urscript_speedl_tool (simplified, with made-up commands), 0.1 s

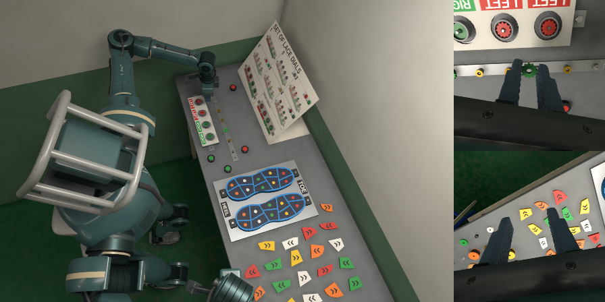R 32 845 26, 0 100 0, -4 0 100, 44. L -47 1074 811, 0 100 1, -3 -1 100, 19. Base. Camera 1156, 3 89 46, 100 -3 0

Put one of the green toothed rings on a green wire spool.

right: speedl(in_tool([0.000, 0.000, 0.000, 0.00, 0.00, 0.00]), a=5)
right: rq_move(153)
left: speedl(in_tool([0.006, -0.222, 0.021, -0.03, 0.00, 0.00]), a=5)
left: rq_move(220)
set_base([0.000, 0.000, 0.00])
